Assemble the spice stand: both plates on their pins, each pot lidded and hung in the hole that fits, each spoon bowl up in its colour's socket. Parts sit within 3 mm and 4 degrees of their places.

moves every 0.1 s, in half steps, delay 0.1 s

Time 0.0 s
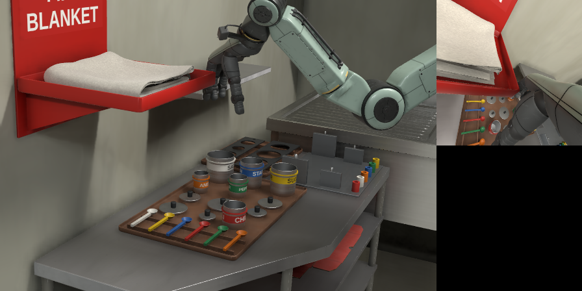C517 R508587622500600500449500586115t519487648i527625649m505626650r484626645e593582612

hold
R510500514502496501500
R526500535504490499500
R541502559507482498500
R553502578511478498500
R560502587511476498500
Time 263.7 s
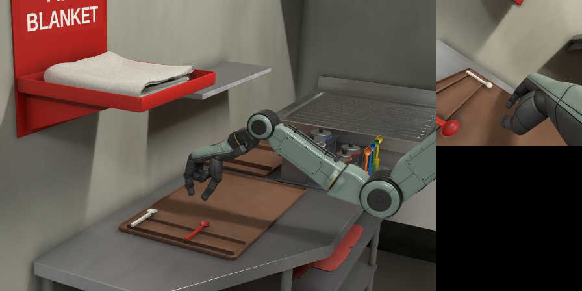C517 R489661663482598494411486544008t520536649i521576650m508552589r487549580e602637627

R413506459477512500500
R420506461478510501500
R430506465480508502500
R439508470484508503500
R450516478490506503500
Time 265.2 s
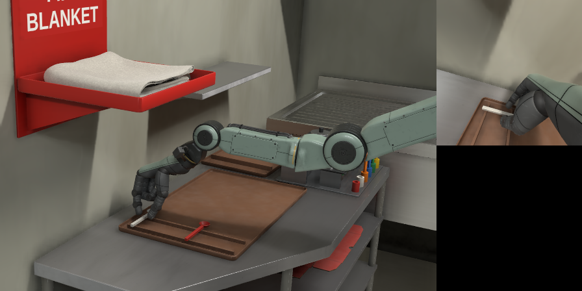C517 R461670649481594472417499556009t520536649i521576650m508552589r487549580e582613627

R500510500
hold
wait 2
Rt500504500i500497500
Rt500506500i500495500
Ri500495500
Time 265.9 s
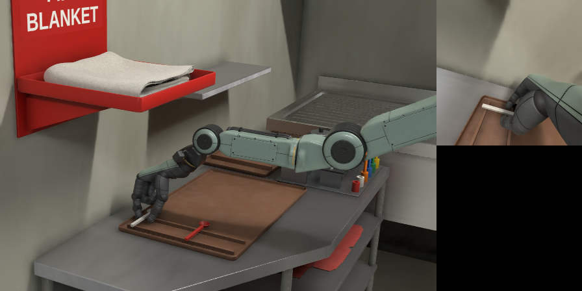C517 R461672649480594472417499556006t520538649i521575650m508552589r487549580e582612627

Rt499505500i500495500
Rt500504500i501495500
Rt500504500i501495500
Rt500505500i501494500
Rt500503499i500496499r500500499
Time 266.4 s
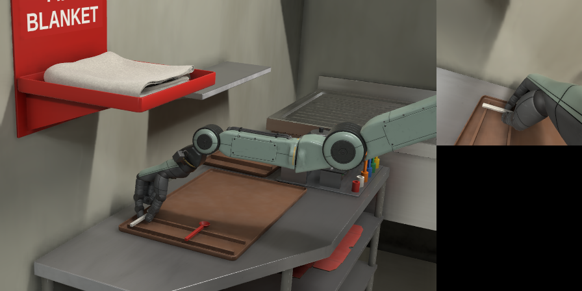C517 R461672649480594472417499556000t520544649i522568651m508552589r487549580e582612627

Rt501507497i501493497m500500497r500500497
Rt501508497i501493497m500500496r500500496
Rt501510497i502491497
R500500500m500500496r500500497
R500494500m500500496r500500497
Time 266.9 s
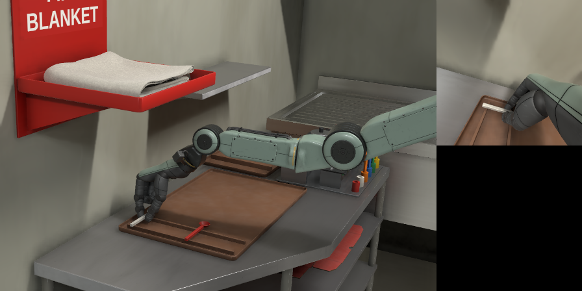C517 R461672649480594472417499556000t520545648i522567650m508552586r487549576e582612627

R500478500r500500497
R500466500m500500496r500500497
R502462501r500501497
R502470501m500500496r500501497
R500486500
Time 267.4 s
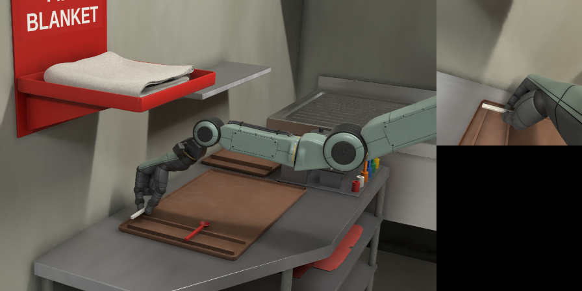C517 R461664649480594472417499556000t520545649i522567651m508553580r487549571e582613627

Rm500501497r500501497
hold
R500498500
Rr500501499
hold
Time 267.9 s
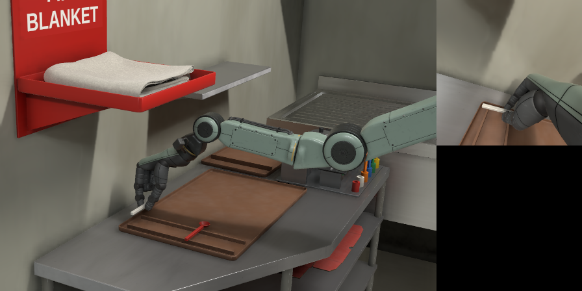C517 R461664649480594472417499556000t520545649i522567651m508554576r487550568e582613627

hold
R500498500
hold
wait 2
R511476506
R523452512502498501500
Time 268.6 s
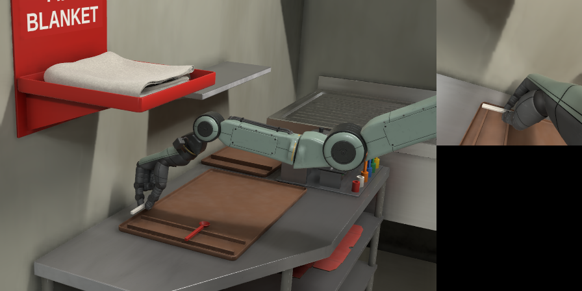C517 R461663649481594472417499556000t520545649i522567651m508554576r487551567e583614627

R536438519506496500500
R547436523509494499500
R561444530511492498500
R575462539516490497500
R586480545518490498500
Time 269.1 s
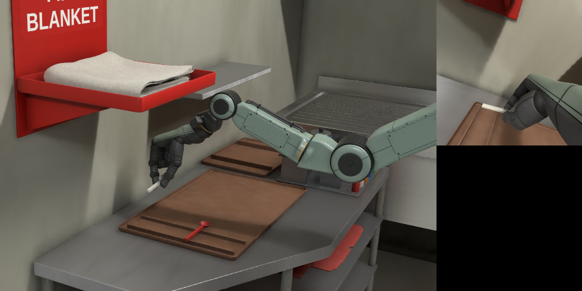C517 R474647656481596480415494552000t520545649i522567651m508554576r487551567e591624629

R591490549520488497500t502508498i501491497
R593496550520486497500
R593498548520488497500
R593500548520488497500
R591498547522486497500
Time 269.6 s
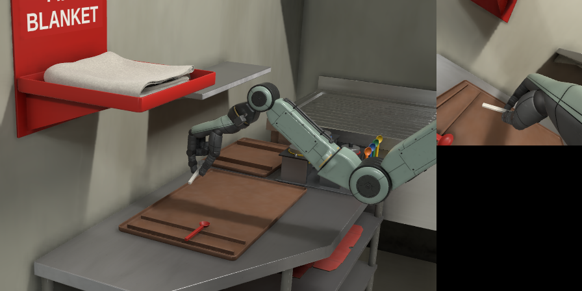C517 R499645670483598497410485540000t520545649i522567651m508554576r487551567e606638632

R593498548522486497500
R593500550520488497500
R593500550520488497500
R593498550520488497500
R595498549520488497500
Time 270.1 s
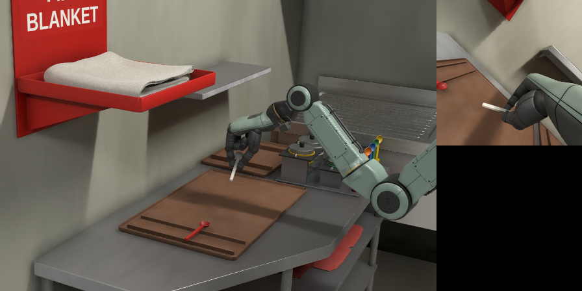C517 R524644684483597516406479525000t520545649i522567651m508554576r487551567e621648634

R595500549522488497500
R595500549522488497500
R593500548520488497500
R593500550520488497500
R593500550522488497500
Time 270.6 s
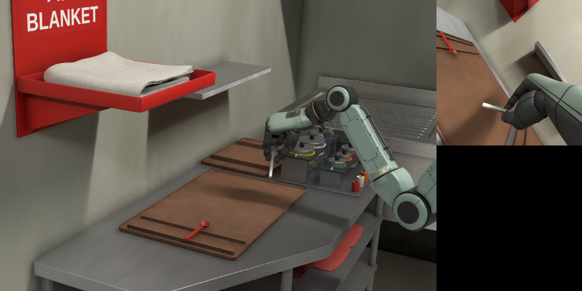C517 R550643698481592533403477510000t520545649i522567651m508554576r487551567e637654635

R595500550522488497500
R595498549522490497500
R595500549520490498500
R593500550520488498500
R593500550522488497500
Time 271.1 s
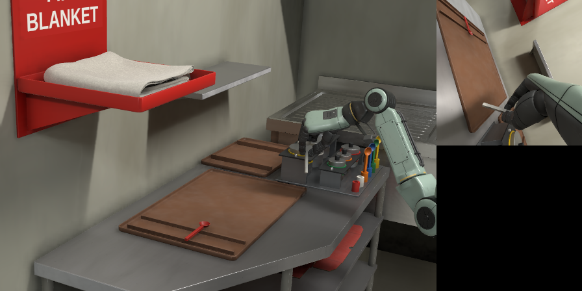C517 R576642713477584549403477494000t520545649i522567651m508554576r487551567e650657635

R593500550522490497500
R593500550520490497500
R593500550520488497500
R591510549520490498500
R587524548517492500500
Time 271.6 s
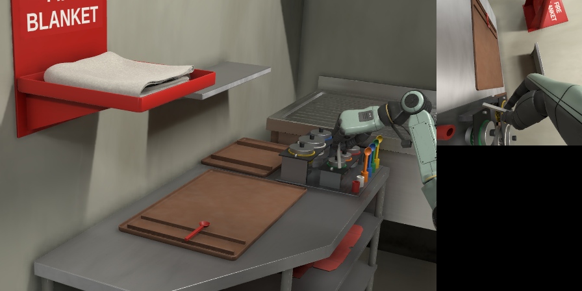C517 R602642727471572563404481478000t520545649i522567651m508554576r487551567e661658637

R571530538513494498500
R548532526507496498500
R524526515
R509512505
hold
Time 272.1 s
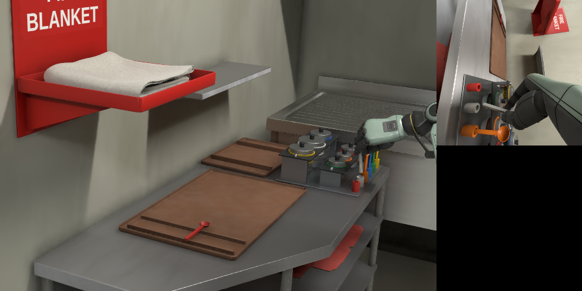C517 R616649735468567567406483472000t520545649i522567650m508554576r487551567e666658637

hold
hold
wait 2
R500502500
hold
hold
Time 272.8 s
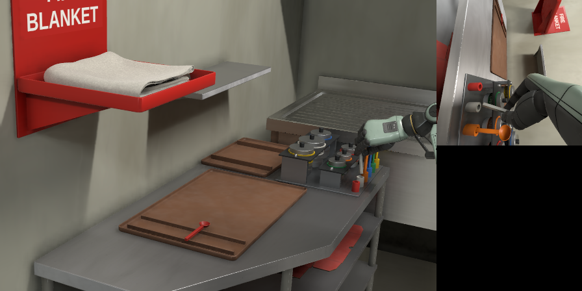C517 R616649735468567567405483472000t520545649i522567650m508554576r487551567e666659637

R500500500501500498500
R497506501504498495500
R496512505505496493500
R498510506504498495500
R498506506
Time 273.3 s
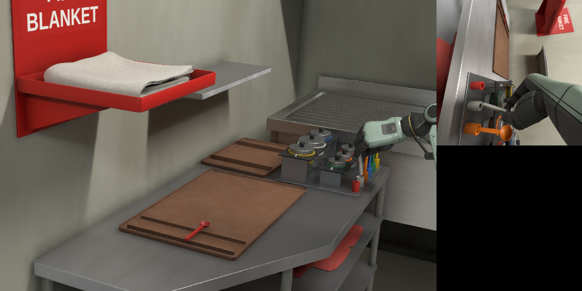C517 R616651736470567568405488470000t520545649i522567650m508554576r487551567e665658637

R499504504
R499502504
R498502506
R499504504
R500502500502500501500
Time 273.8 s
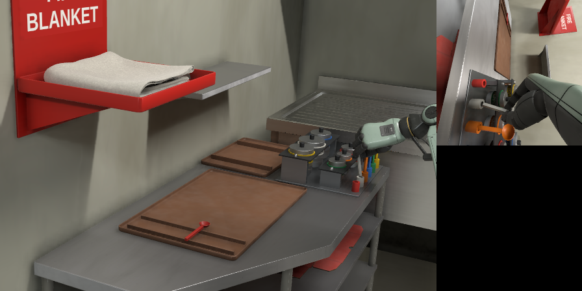C517 R615652737470566569405488470000t520545649i522567650m508554576r487551567e665658637

R503502497506498502500
R504502495507496505500
R503504492509496505500
R504506489513494507500
R507506487516492508500
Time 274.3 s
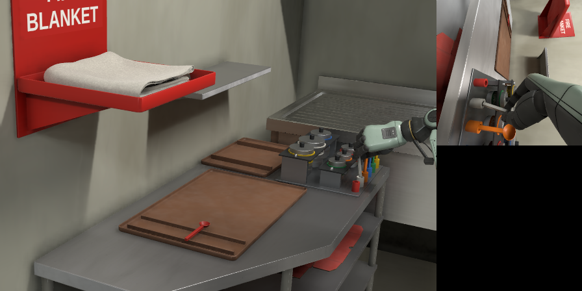C517 R616653736466561572407487467000t520545649i522567650m508554576r487551567e666660632

R507508487518490509500
R507508487520490509500
R507510487520488509500
R507510487520488509500
R507514487520492509500
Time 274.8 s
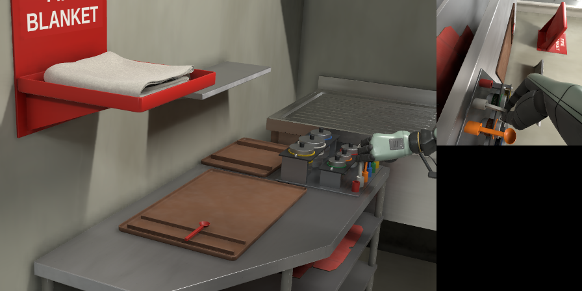C517 R617654733453543577412486455000t520545649i522567650m508554576r487551567e668662625

R506516489519494507500
R503518492
R501516498
R500512500
R500508500500502500500
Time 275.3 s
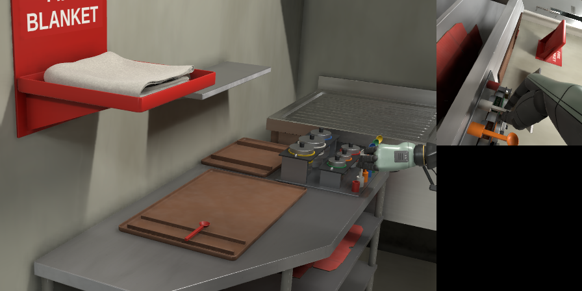C517 R618658731449533579414488450000t520545649i522567650m508554576r487551567e668663621

hold
R498502499
hold
R500500500
Rt501507498i501493498
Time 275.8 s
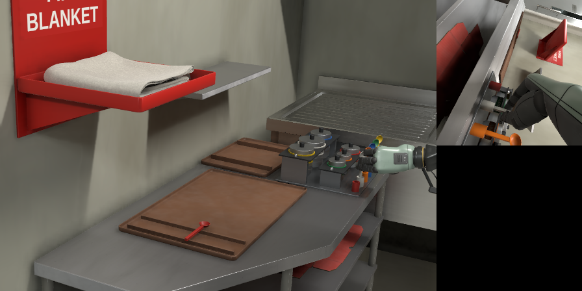C517 R618659731450533580414488451000t520545649i522567650m508554576r487551567e668663620

Rt500502499i500498499
Rt500499500i500501500
hold
Rt500499500i500501500
Rt500499500i500501500
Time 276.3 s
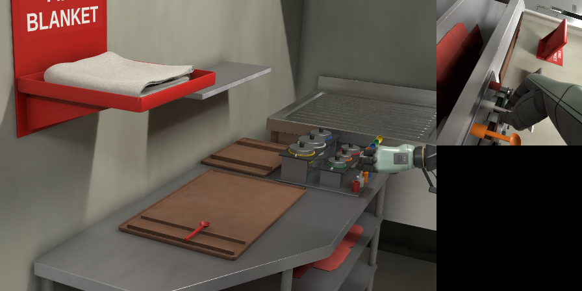C517 R618659731450533580414488451000t520543649i522569651m508554576r487551567e668663620

Rt500497500i499503500
Rt500496500i499505500m500500502r500499504
Rt500497500i499504500m500497505r500497507
Rm500499508r500498509
Rm500500505r500499507
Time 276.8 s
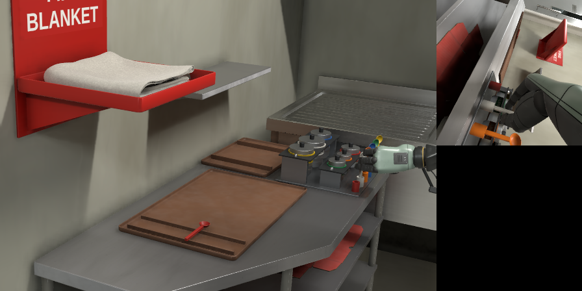C517 R618659731450533580414488451004t520539649i521573651m508552580r487549572e668663620

Rm500500503r500500505
Ri500499500m500500503r500500503
hold
Rm500500503r500500501
R501498496i500501500m500500503
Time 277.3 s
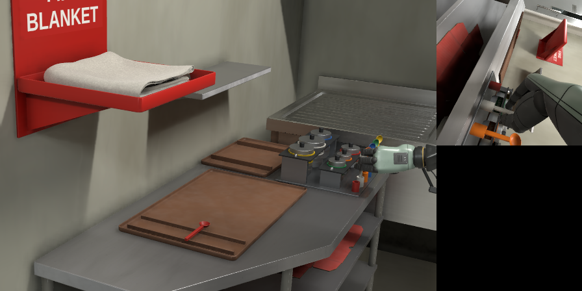C517 R618659731450533580414488451004t520539649i521573651m508552586r487549579e668663620

R512490479t500497500i500503500
R516482461497500501500m500501502
R486478450489506500500
R443478444479510499500
R421486440470514500500
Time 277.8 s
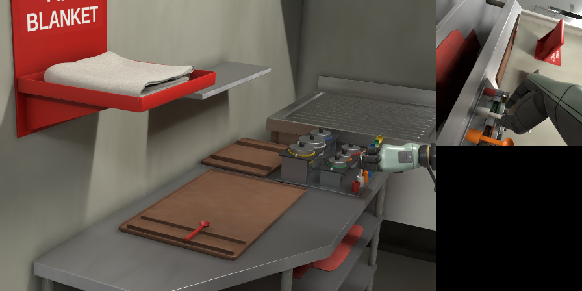C517 R617655722452538579412485454008t520536649i521575651m508553589r487549579e667664611

R416498438468514501500
R414502438468514501500
R414502438468514499500
R414502438468514499500
R413502440468514501500
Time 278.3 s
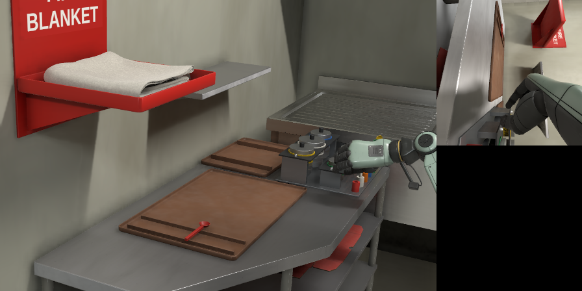C517 R593656704464562570407475474008t520536649i521576651m508553589r487549579e666665604

R413502440468514501500
R413502440468514501500
R413504440468514501500
R413504440468512501500
R413504440468512501500
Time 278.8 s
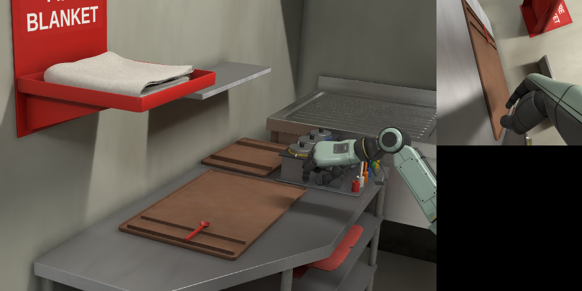C517 R570657687474581553404470497008t520536649i521576651m508553589r487549579e661664608

R413504441466514501500
R413504441466514501500
R414504442468514501500
R416504443468514501500
R415504440468514501500
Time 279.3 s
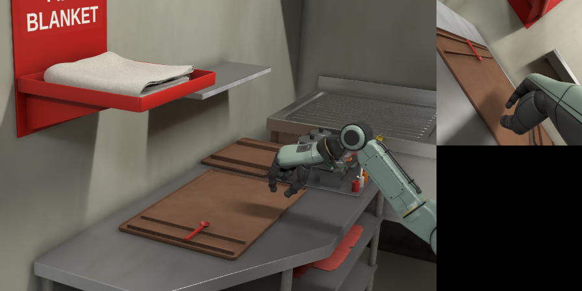C517 R546659669480594528406473520008t520536649i521576651m508553589r487549579e645661615

R415504440468514501500
R416506443468514501500
R416506443468514499500
R416506443468514499500
R416506443468514501500
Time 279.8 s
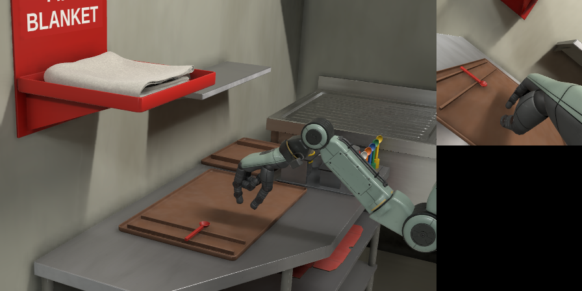C517 R522661651483598500410484541008t520536649i521576651m508553589r487549579e627655617

R418506443468514501500
R420508444468514501500
R422512445471514503500
R439516455480510502500
R459516471490504503500
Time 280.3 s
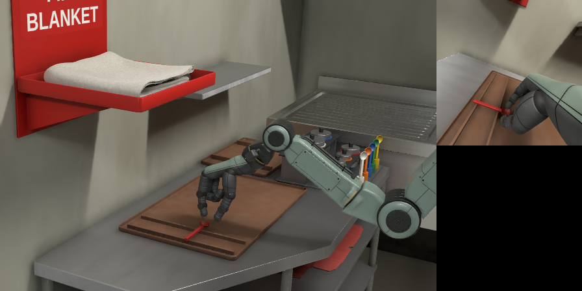C517 R500664634481595475417498555008t520536649i521576651m508553589r487549579e613648616

R479510486497502503500
hold
hold
hold
hold
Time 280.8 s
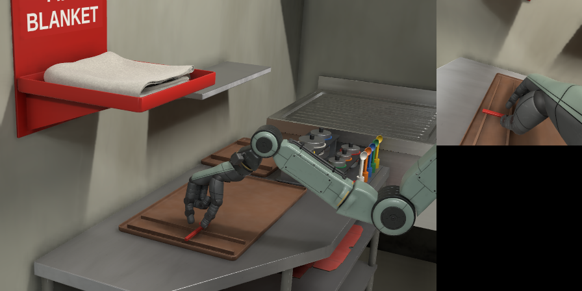C517 R496666632480594472417499556008t520536649i521576651m508553589r487549579e612647615

R501514503500498500500
R501528503
R501528503
R500520500
R500510500
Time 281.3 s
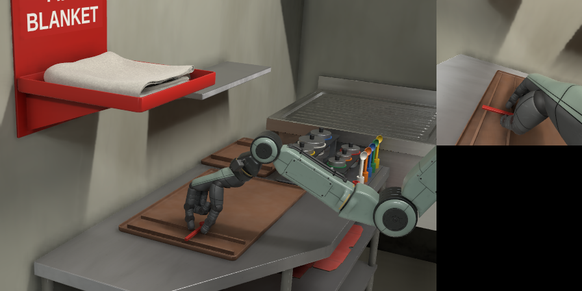C517 R496671632480594472417499556008t520536649i521576651m508553589r487549579e613648615

hold
hold
Rt500503500i500496500
Rt500506500i500493500
Rt500506500
Rt500506500i501493500
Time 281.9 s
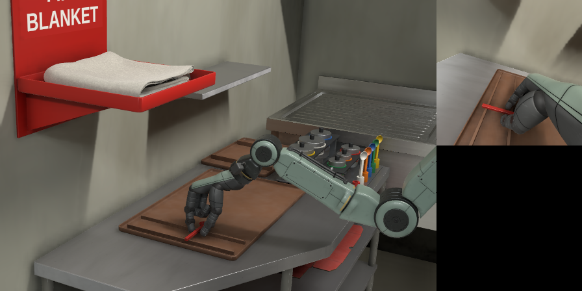C517 R496672632480594472417499556003t520540649i521571651m508553589r487549579e613648615

Rt500505500i501493500
Rt500505500i501493500
Rt500503499i501495498
Rt500507497i501492497m500500497r500500498
Rt500509496i501492496m500500496r500500496
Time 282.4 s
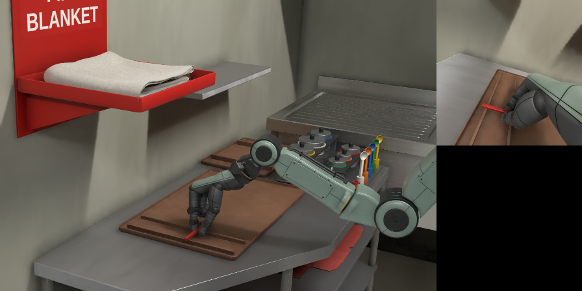C517 R496672632480594472417499556000t520542650i522565651m508553589r487549579e613648615

R500502500t501511497i501495498
Rt501510497m500500496r500500497
R500486500m500500496r500500497
R500470500
R500462500i501492497m500500496r500500497
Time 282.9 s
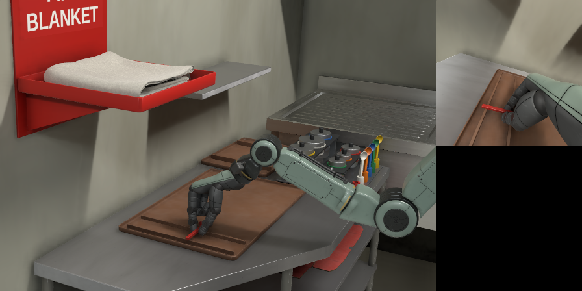C517 R496670632480594472417499556000t519544648i522566651m508553583r487549574e613648615

R500464500r500501497
R500478500m500500496r500501497
Rm500500497r500501497
hold
Rt502507498m500501498r500501498
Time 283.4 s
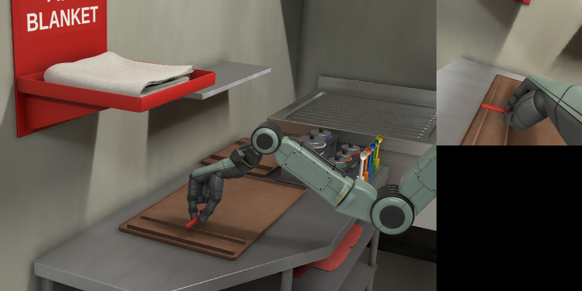C517 R496664632480594472417499556000t519544648i522566651m508553577r487550569e611647616

R504496501
R515486512502498501500
R532476524508494501500
R554478540517490500500
R572484553522488497500
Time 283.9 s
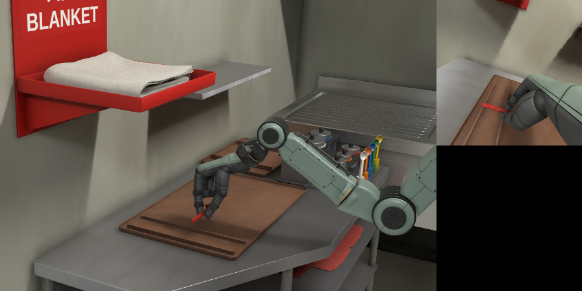C517 R503660638481596478415495552000t520544649i522566651m508554576r487551568e615649617

R579488560524486498500
R579490560524486498500
R579490560524486498500
R579490560524486498500
R580490562525486496500
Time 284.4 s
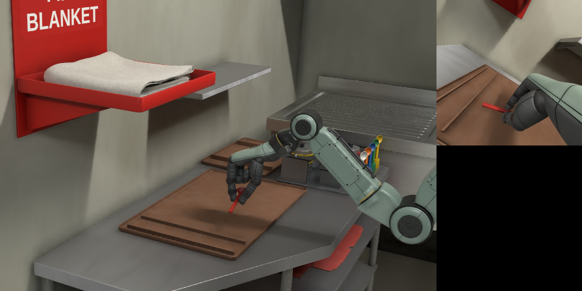C517 R525657655483599499409485538000t520544649i522566651m508554576r487551568e628655619

R580490562525486496500
R579490560524486498500
R580492560524486498500
R580492560527486497500
R580490560527486497500
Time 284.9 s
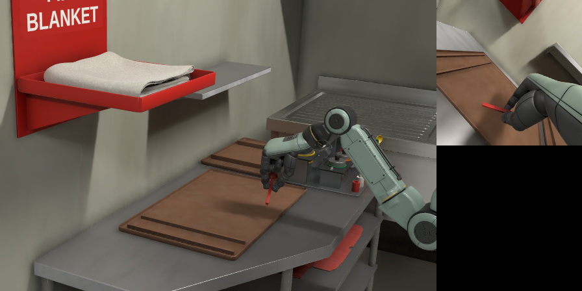C517 R547654673483596521404479521000t520544649i522566651m508554576r487551568e641659621

R579490560524486498500
R580492562524486498500
R580492562524488498500
R579492560524488498500
R579492560525486496500
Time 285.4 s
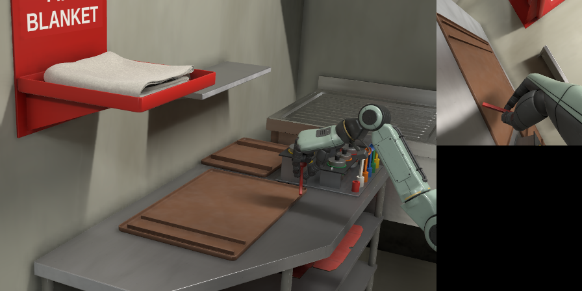C517 R570651691480589541403477502000t520544649i522566651m508554576r487551568e652662621

R580492560525486496500
R580492562524488498500
R580492562526488499500
R580492560526488499500
R580494560524488498500
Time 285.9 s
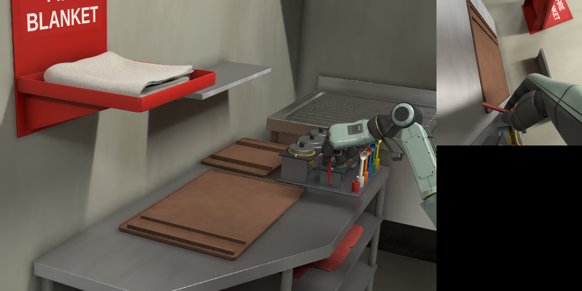C517 R592648709474577558404479484000t520544649i522566651m508554576r487551568e659662623

R578498562522488497500
R575500558522488497500
R560508547516492497500
R540516531507498498500
R520512516503500499500
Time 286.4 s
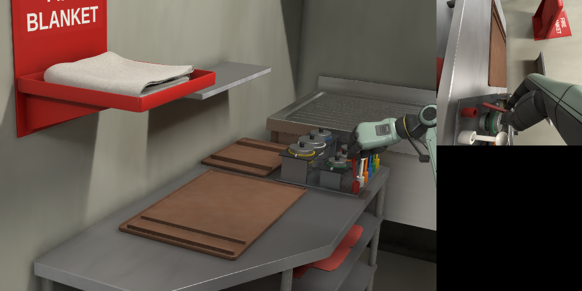C517 R610649723469567567405484472000t520544649i522566651m508554576r487551568e664661627

hold
hold
hold
R497498501503498492500
R497500501504498489500
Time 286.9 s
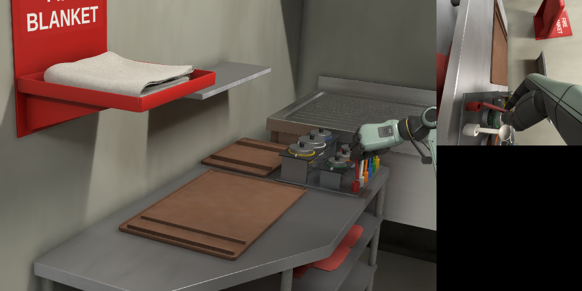C517 R610649724470567568405487471000t520544649i522566651m508554576r487551568e664661628

R497506503503498492500
R499512504
R499510504
R499506504
R498504506
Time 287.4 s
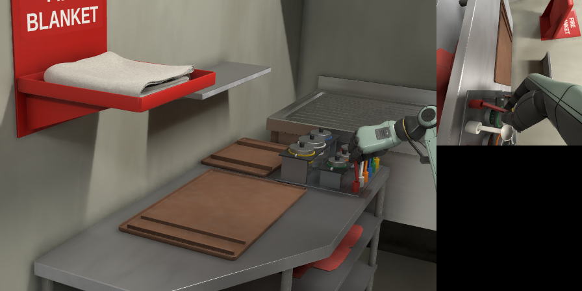C517 R610651725471567568405490470000t520544649i522566651m508554576r487551568e664661628

R498504506
R499502504
R499502504502500501500
R500504500504500501500
R501504496506498502500
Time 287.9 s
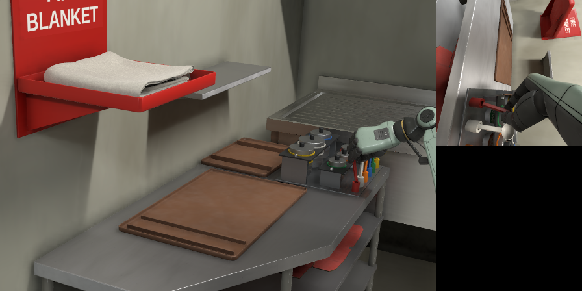C517 R610653726471566569405490470000t520544649i522566651m508554576r487551568e664661628

R502502494507496505500
R505502493509496505500
R506504489513494507500
R505506487516492508500
R505508485518490509500
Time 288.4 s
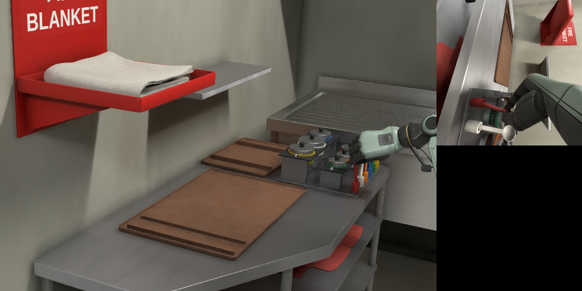C517 R610653723464557574408489464000t520544649i522566651m508554576r487551568e665663621

R507508487519490511500
R508510488520488509500
R507512487520488509500
R507512487520492509500
R506516489517494506500
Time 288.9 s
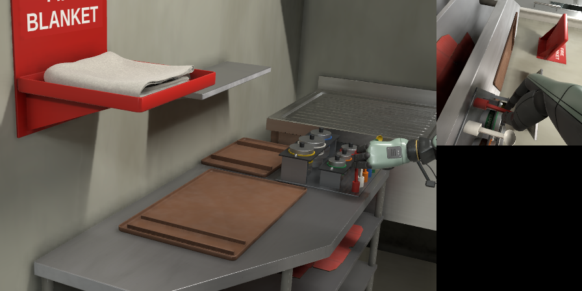C517 R612655720452538579413488452000t520544649i522566651m508554576r487551568e667664612

R502518494509496503500
R499516497504500501500
R500512500
R500508500
R500504500
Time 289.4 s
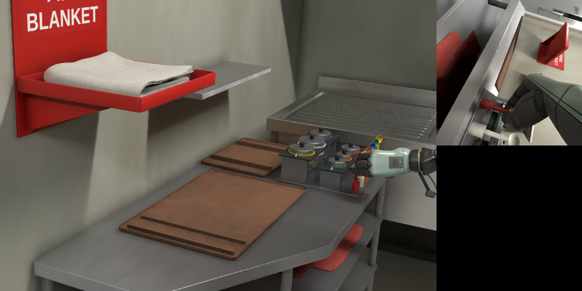C517 R612659719450533580414489451000t520544649i522566651m508554576r487551568e667664609

hold
hold
Rt500504499i500496499
Rt501500500i500499500
Rt500499500i500501500
hold
